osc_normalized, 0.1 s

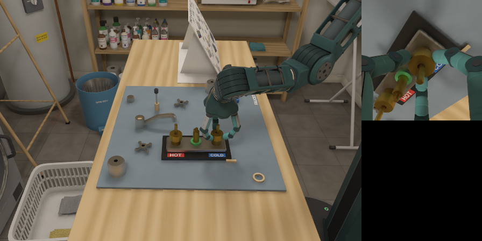R 464 244 73, 3 -9 -100, -35 93 -9, 35, tips 0 -26 151, 22 13 151, -23 13 152. Base. Camera 390 1001 680, 19 -78 -60, -97 -25 1

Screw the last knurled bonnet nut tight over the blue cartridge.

[0.000, 0.000, 0.000, -0.001, 0.000, 0.287, 0.51, 0.000, 0.000, 0.000, 0.000, 0.000, 0.000, 0.000, 0.000, 0.000, 0.000, 0.000, 0.000]
